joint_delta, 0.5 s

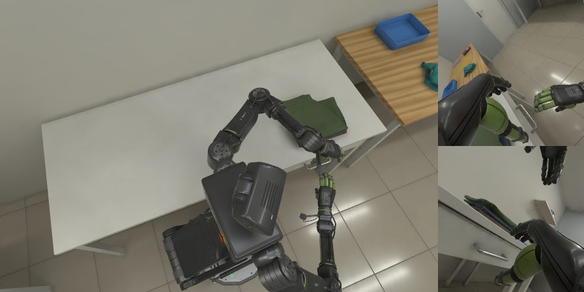R joints 38 32 -77 81 35 25 13, 495 25 765, 43 70 -57, 31 47 82, 85, tips 15 -3 125, 21 97 126, 4 96 126, -13 97 123, -28 97 106. L joints 84 37 -73 120 56 -85 60, 469 64 996, 8 -1 -100, -94 34 -8, 95, tips 15 8 124, 21 -103 125, 4 -102 126, -13 -100 122, -28 -98 105. Torso joints 374. Base. Camera -107 -155 2066, 16 40 -90, 91 -41 -2

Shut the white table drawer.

R491590506583501505515511t500490498i500509498m500510500r500510499l499508496 L506468498494495483520501t500504499i500497499m500495500r500493500l500494496 B500500500
